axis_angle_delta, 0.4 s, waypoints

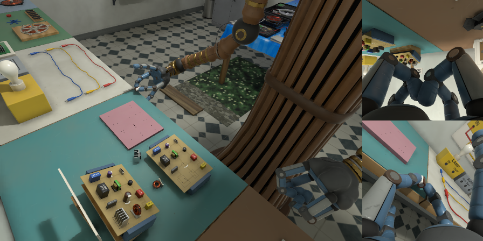R 444 -492 29, 97 21 -7, 21 -98 0, 12, tips 0 -16 178, 119 0 176, 0 15 178, -115 0 177. L 397 273 138, 73 -26 -63, -18 82 -54, 0, tips 0 7 97, 5 -5 107, 0 -12 126, -9 4 119. Base. Camera 756 315 652, -42 -58 -70, -84 53 6

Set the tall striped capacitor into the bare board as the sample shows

right position: 0.7 1.6 2.2; rotation: -0.19 0.97 -0.12 16.8; gripper: 0.0; thumb: 0.0 0.6 -0.3; index: 0.0 0.0 0.0; middle: 0.0 -1.1 -0.6; ring: 0.0 0.0 0.0
left position: 0.0 0.0 0.0; gripper: 0.1; thumb: 0.0 0.5 6.8; index: 0.4 0.4 -7.9; middle: 0.1 0.4 -10.0; ring: -0.1 -0.6 -9.5
base: 0.0 0.0 0.0
